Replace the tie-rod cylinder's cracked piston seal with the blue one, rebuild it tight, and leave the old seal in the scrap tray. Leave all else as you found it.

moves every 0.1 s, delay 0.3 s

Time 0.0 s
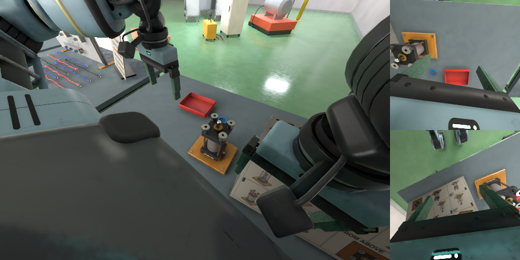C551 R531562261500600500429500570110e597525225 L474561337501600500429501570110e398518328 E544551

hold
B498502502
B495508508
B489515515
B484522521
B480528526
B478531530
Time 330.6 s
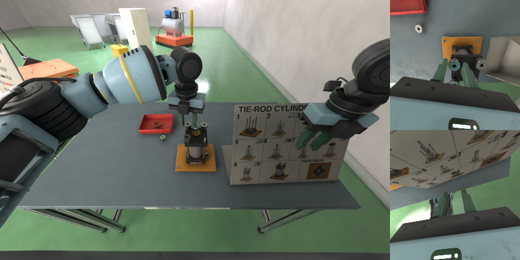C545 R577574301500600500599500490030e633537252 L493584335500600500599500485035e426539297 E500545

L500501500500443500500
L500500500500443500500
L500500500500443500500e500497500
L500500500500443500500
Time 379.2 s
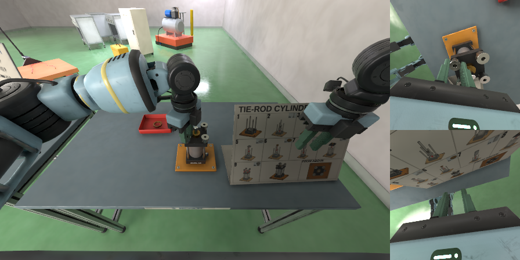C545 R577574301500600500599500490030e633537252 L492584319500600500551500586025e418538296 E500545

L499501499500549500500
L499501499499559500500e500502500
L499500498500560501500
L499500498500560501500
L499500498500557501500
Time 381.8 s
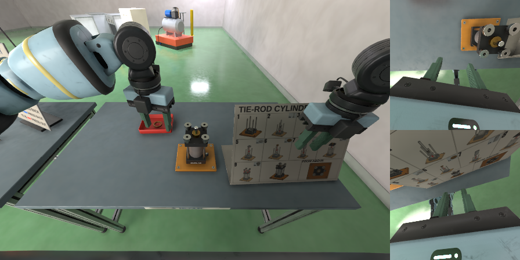C545 R577574301500600500599500490030e633537252 L470570319500600501596500472058e398531289 E500545

L493499500e495502497
Le500500500
hold
L500500500
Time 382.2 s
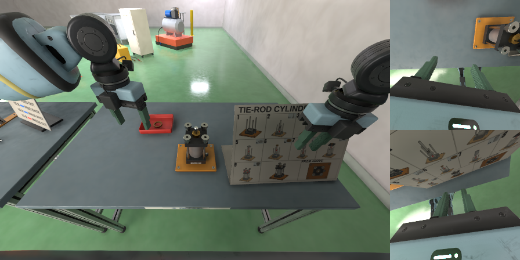C545 R577574301500600500599500490030e633538252 L452567318501600500596499472080e386531282 E500545

hold
hold
hold
hold
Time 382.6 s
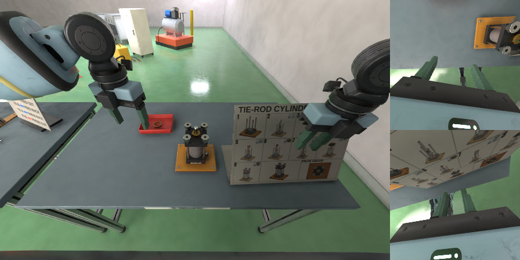C545 R577574301500600500599500490030e633537252 L452567318500600500596500472080e386531282 E500545

hold
hold
hold
hold
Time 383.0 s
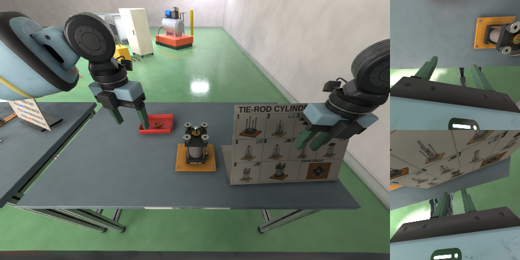C545 R577574301500600500599500490030e633537252 L452567318500600500596500472080e386531282 E500545

hold
hold
hold
hold
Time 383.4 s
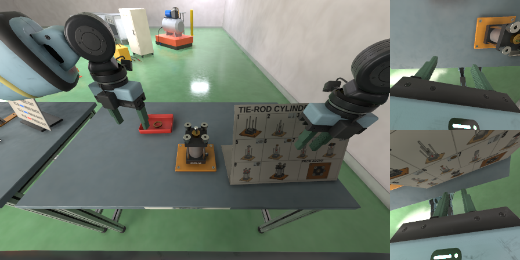C545 R577574301500600500599500490030e633537252 L452567318500600500596500472080e386531282 E500545

done
